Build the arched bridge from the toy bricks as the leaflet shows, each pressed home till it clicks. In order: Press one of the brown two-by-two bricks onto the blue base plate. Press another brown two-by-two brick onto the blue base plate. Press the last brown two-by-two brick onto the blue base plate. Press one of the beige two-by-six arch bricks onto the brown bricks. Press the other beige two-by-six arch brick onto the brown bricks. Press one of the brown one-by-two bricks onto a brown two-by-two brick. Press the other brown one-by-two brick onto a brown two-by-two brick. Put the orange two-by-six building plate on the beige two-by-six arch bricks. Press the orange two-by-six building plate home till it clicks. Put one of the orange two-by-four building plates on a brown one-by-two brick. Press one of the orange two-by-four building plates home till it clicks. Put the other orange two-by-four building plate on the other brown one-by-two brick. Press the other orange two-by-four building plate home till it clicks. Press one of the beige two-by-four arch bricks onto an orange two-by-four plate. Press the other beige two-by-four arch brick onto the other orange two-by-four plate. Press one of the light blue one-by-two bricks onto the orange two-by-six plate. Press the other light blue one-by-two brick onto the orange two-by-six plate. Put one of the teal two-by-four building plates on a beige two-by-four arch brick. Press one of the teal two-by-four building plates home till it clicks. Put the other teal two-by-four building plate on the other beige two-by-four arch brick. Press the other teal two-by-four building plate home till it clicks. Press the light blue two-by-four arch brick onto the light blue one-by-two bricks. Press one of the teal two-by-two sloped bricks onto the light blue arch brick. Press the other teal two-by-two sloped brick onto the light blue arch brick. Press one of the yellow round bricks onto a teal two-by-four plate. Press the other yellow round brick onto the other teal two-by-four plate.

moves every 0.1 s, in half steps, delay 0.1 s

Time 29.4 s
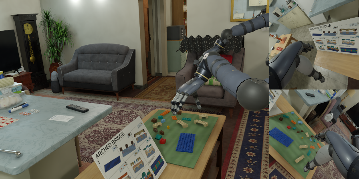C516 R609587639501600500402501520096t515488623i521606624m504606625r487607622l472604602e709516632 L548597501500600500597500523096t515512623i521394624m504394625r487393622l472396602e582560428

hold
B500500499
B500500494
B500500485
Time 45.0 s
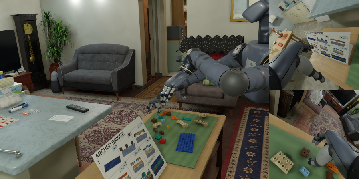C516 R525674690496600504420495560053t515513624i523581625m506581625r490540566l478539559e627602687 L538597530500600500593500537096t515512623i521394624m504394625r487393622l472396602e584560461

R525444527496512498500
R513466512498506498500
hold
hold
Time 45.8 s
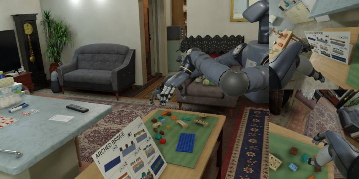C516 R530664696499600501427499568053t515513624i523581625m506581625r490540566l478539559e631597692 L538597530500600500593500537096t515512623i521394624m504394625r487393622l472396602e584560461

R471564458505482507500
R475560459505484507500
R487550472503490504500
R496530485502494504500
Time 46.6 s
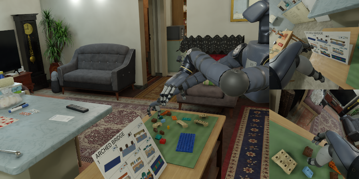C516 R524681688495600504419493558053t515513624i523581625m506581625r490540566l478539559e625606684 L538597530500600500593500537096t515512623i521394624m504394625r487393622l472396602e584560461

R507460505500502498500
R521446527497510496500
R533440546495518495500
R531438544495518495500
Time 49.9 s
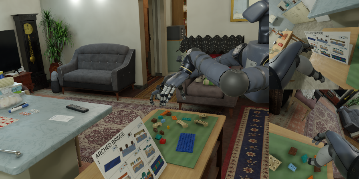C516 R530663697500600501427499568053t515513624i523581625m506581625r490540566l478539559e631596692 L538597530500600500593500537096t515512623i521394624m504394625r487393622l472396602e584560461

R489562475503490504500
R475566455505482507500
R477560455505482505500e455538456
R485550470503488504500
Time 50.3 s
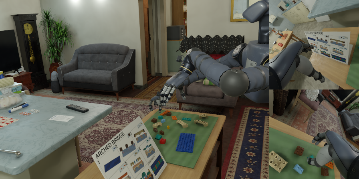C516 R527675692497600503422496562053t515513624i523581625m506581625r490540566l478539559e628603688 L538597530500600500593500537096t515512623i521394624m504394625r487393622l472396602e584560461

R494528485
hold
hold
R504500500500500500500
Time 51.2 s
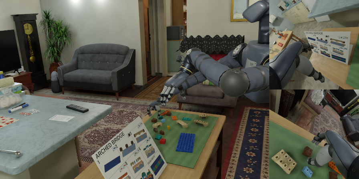C516 R524680688495600504419494558053t515513624i523581625m506581625r490540566l478539559e625605685 L538597530500600500593500537096t515512623i521394624m504394625r487393622l472396602e584560461

R532440548493518493500
R529438546495516493500
R520442531497512496500
R510464513
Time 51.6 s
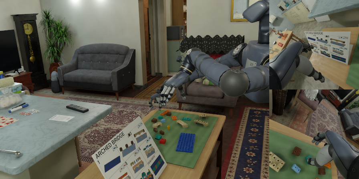C516 R529667696499600501425498566053t515513624i523581625m506581625r490540566l478539559e629598690 L538597530500600500593500537096t515512623i521394624m504394625r487393622l472396602e584560461

hold
hold
R504502500
R504506500
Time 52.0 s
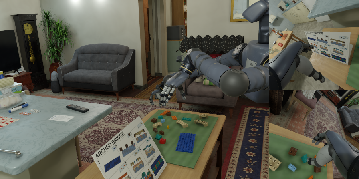C516 R530662697500600500426500568053t515513624i523581625m506581625r490540566l478539559e630596692 L538597530500600500593500537096t515512623i521394624m504394625r487393622l472396602e584560461

R504524500
R500546496500498500500
R487560474502490502500e460536465
R475566453505482507500e455540458
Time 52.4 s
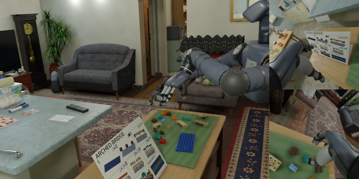C516 R529667697500600500426500567053t515513624i523581625m506581625r490540566l478539559e629598690 L538597530500600500593500537096t515512623i521394624m504394625r487393622l472396602e584560461

R477560457505484507500
R487550470503488504500
R496528485
hold
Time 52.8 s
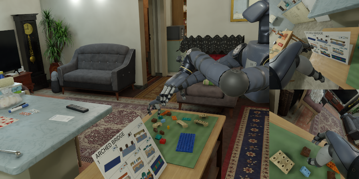C516 R524680689497600503419496558053t515513624i523581625m506581625r490540566l478539559e625605685 L538597530500600500593500537096t515512623i521394624m504394625r487393622l472396602e584560461

hold
hold
R504482500
R505460505500502500500
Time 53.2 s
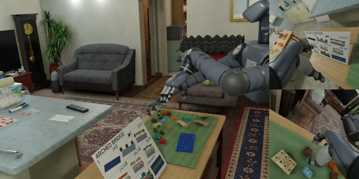C516 R524681688496600503419495558053t515513624i523581625m506581625r490540566l478539559e625605684 L538597530500600500593500537096t515512623i521394624m504394625r487393622l472396602e584560461

R519446524496510498500
R535440542495518495500
R533438540495518495500
R523444527497512496500
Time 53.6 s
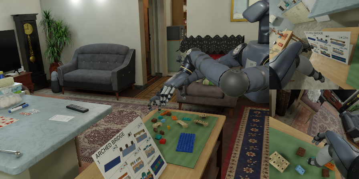C516 R527670693498600502423497564053t515513624i523581625m506581625r490540566l478539559e628600689 L538597530500600500593500537096t515512623i521394624m504394625r487393622l472396602e584560461

R512466514
hold
hold
R504502500
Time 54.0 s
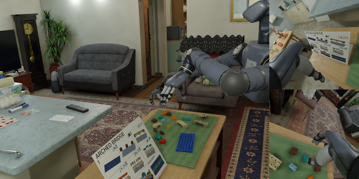C516 R530662697500600500426500568053t515513624i523581625m506581625r490540566l478539559e631596692 L538597530500600500593500537096t515512623i521394624m504394625r487393622l472396602e584560461

R504506500
R504524500
R500546496
R487562476502490504500
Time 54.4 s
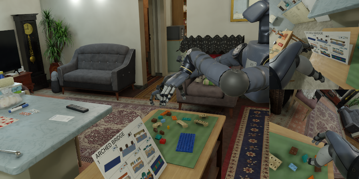C516 R530664697500600500426500567053t515513624i523581625m506581625r490540566l478539559e630597691 L538597530500600500593500537096t515512623i521394624m504394625r487393622l472396602e584560461

R473566456505482507500e453540458
R475560459505484507500
R483548472503488504500
R497530488
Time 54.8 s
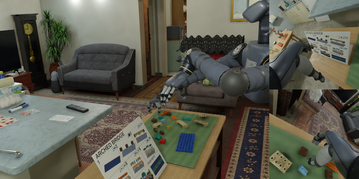C516 R525678690497600502420496560053t515513624i523581625m506581625r490540566l478539559e626603686 L538597530500600500593500537096t515512623i521394624m504394625r487393622l472396602e584560461

hold
R504500500
hold
hold
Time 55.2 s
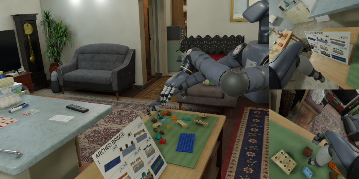C516 R524681688496600503419495558053t515513624i523581625m506581625r490540566l478539559e624605684 L538597530500600500593500537096t515512623i521394624m504394625r487393622l472396602e584560461

hold
R502500498
hold
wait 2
R504510500t500506500i500495500m500496500
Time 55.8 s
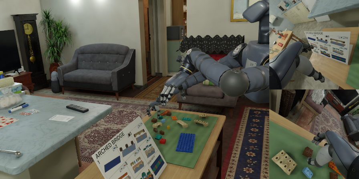C516 R524681688496600503419495558053t515513624i523581625m506581625r490540566l478539559e624605684 L538597530500600500593500537096t515512623i521394624m504394625r487393622l472396602e584560461

R504520498
R506526499i500495500m500496500
R506524501t500504500i500495500m500496500
R504520500t500503500i500495500m500496500
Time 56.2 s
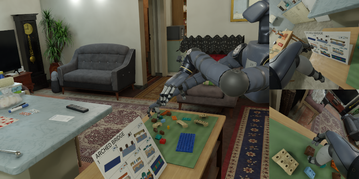C516 R524685688496600503419495558043t515518624i523575625m506577625r490540566l478539559e624607683 L538597530500600500593500537096t515512623i521394624m504394625r487393622l472396602e584560461

R504514498t500503500i500495500m500496500
Rt500503500i500495500m500496500
R504502500t500503500i500495500m500496500
Rt500503500i500495500m500496500
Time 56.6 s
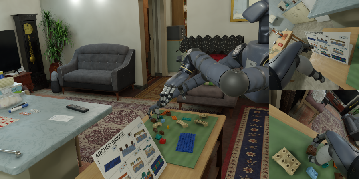C516 R524688688496600503419495558033t515522624i523569625m506571625r490540566l478539559e623608682 L538597530500600500593500537096t515512623i521394624m504394625r487393622l472396602e584560461

Rt500504500i500495500m500496500
Rt500499501i500499500m500496501
Rt500499500m500496500
Rt500502500i500497500m501500500
Rt501515497i499492498m500496498r500500499l501500499
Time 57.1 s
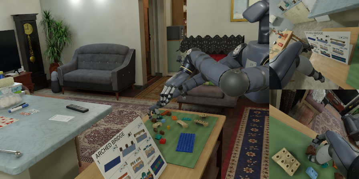C516 R524688688496600503419495558030t515522625i524567626m506567626r490540566l478539559e623608682 L538597530500600500593500537096t515512623i521394624m504394625r487393622l472396602e584560461

Rt503527492i498487496m500491496r500500497l501500497
Rt504533488i498483494m499487494
R504494500t504531489r500500497
R504480500t504531489i498482494m499486494r500500497l501500498
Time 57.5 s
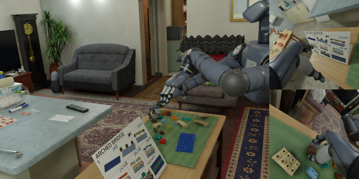C516 R524688688496600503419495558026t515525624i524565626m506567625r490540563l479539557e623608682 L538597530500600500593500537096t515512623i521394624m504394625r487393622l472396602e584560461

R509468489l501500498
R518464470500498502500r500500497l500500498
R531468447500494500500r500500497l500500498
R542470422500492500500
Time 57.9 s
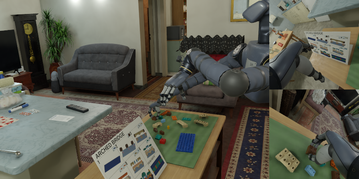C516 R525682685496600503418495557026t514525624i524565626m506566625r490540561l479539555e626606684 L538597530500600500593500537096t515512623i521394624m504394625r487393622l472396602e584560461

R550478403500490500500r500501498l500501498e506502501
R555486392498488500500e501508494
R558494388498488500500e497518488
R560502386500488500500r500501499l500501499e492528481
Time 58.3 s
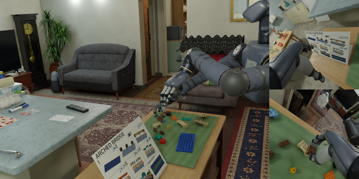C516 R535676665495600503414494551026t514525624i524565626m506566625r490540558l479540552e631605687 L538597530500600500593500537096t515512623i521394624m504394625r487393622l472396602e584560461

R560508386500488500500e487534472
R558510386498488500500e484538466
R558514386498488498500r499501499l500501499e481544459
R558518386500488498500e479548453
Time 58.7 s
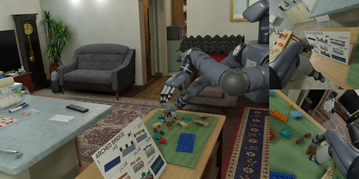C516 R547677640494600502410494543026t514525624i524565626m506566625r490541557l478541551e632611684 L538597530500600500593500537096t515512623i521394624m504394625r487393622l472396602e584559461

R556520390500488500500e480548449
R553518398500490500500r500501499e482548447
R547518413500492500500e484542450
R537516430498492500500e485532458
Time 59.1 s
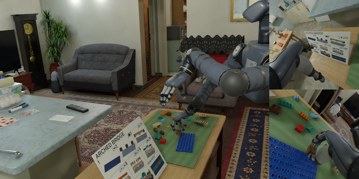C516 R559680616495600501407494536026t514525624i524565626m506566625r490542556l478542551e630621675 L538597530500600500593500537096t515512623i521394624m504394625r487393622l472396602e584560461

R528514451498494500500
R518510470500496500500
R510506485
hold
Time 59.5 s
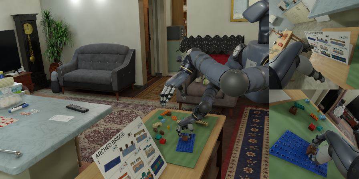C516 R565683604494600501405495531026t514525624i524565626m506566625r490543556l478542551e630626669 L538597530500600500593500537096t515512623i521394624m504394625r487393622l472396602e584560461

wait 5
R502502502
Rt505531489i497482494m500486495
hold
hold
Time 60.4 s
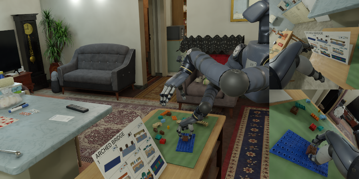C516 R565683604495600501405495531026t515525624i524565626m506566625r490543556l478542551e630626669 L538597530500600500593500537096t515512623i521394624m504394625r487393622l472396602e584560461

R506504499498502500500
R510506497498506502500
R508508499
R504510500
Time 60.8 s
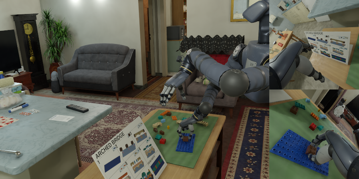C516 R566684603494600500406495533026t515525624i524565626m507566625r490543556l478542551e631627668 L538597530500600500593500537096t515512623i521394624m504394625r487393622l472396602e584560461

R502512500
R502512500
R502516500
R502524500
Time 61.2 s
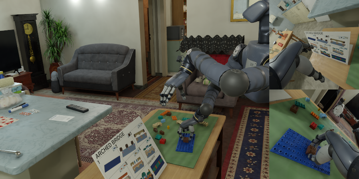C516 R566685603494600500406494534026t515525624i524565626m507566625r490543556l478542551e631628668 L538597530500600500593500537096t515512623i521394624m504394625r487393622l472396602e584560461

R504524502
Rt503532488i497483494
hold
hold
R504512502t503524493i498487496m499490496
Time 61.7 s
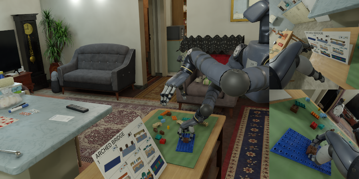C516 R566686603493600500406494534025t514525624i524565626m507566625r490543556l478542551e631628667 L538597530500600500593500537096t515512623i521394624m504394625r487393622l472396602e584560461

R504506502t501508498i500496499m500496499
R504504502t500499500i500501500m500501500
Rt500498500i500502500m500502500
R504504500t500497500i500503500m500503500
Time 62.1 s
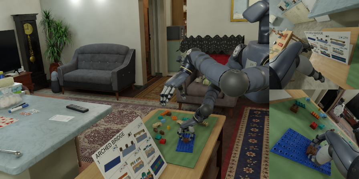C516 R566686603494600500406494534029t514523624i524566626m507567625r490543556l478542551e631628667 L538597530500600500593500537096t515512623i521394624m504394625r487393622l472396602e584560461

R504498500t500497500i500504500m500504500
R502484500t500490500i500513500m500512500r500500503l500498503
R498472500r500499503l500499503e478488499
R481470492500498500500t501494500r500498507l501498506
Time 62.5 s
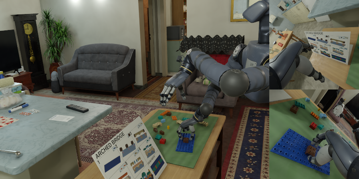C516 R566684603494600500406494534044t514516624i524575626m507576625r490542557l478541552e631628667 L538597530500600500593500537096t515512623i521394624m504394625r487393622l472396602e584560461

R460476481500494500500m499503500r500499504l501499503
R434484466500492498500
R409490453502490498500r500500502l500500502
R394496447502488500500e416492429
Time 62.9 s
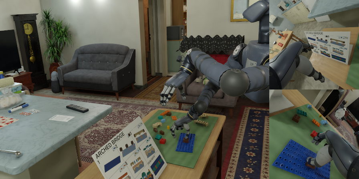C516 R554679598495600500405495530053t515513624i524580626m506581625r490541562l478540556e624627664 L538597530500600500593500537096t515512623i521394624m504394625r487393622l472396602e584559461

R386500444500486500500r500500502e415484423
R390502446500486500500r500500502l500500502e421480418
R401504450502488502500r500500502e431480417
R420508458502490502500l501500501e445480425
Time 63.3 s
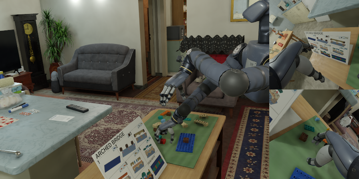C516 R530679586496600501402496520053t515513624i524580626m506581625r490541565l478540559e608624649 L538597530500600500593500537096t515512623i521394624m504394625r487393622l472396602e584559461

R439508469500492502500l501499501
R462508481
R479508491500498502500
hold
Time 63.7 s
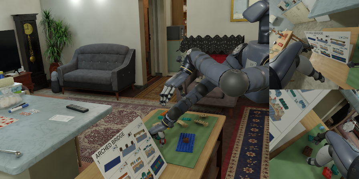C516 R517681579495600501401495515053t515513624i524580626m506581625r490541566l479539560e600621637 L538597530500600500593500537096t515512623i521394624m504394625r487393622l472396602e584560461

hold
R504500500
hold
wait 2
R504482500
